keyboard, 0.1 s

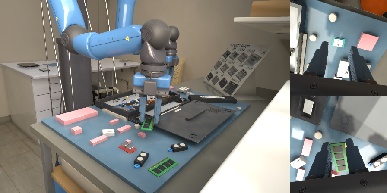R 24 219 510, 0 100 1, 99 0 -15, 29. L 125 207 977, 0 100 0, 57 0 82, 38. Base. Camera 277, 2 30 95, 100 -5 0

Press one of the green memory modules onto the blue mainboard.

R> a2 w24 e4 x29
